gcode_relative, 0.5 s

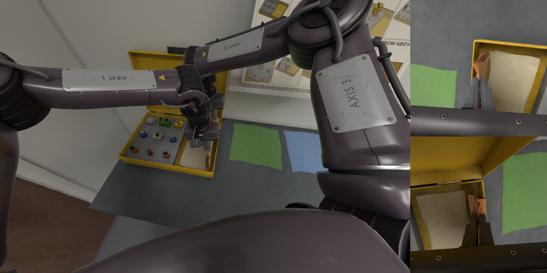R 565 -181 148, -1 -22 -97, -44 -87 20, 2. L 411 -107 148, -9 -19 -98, 42 88 -21, 2. Base. Head -15 52. Camera 129 -21 598, 59 -16 -79, -26 -97 0

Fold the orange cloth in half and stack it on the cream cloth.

T1 G91 G1 X2.0 Y8.4 Z-8.6 A0.1 B0.1 C0.5 S4.9
T2 G91 G1 X2.9 Y7.7 Z-8.7 A-0.1 B-0.4 C0.5 S5.1
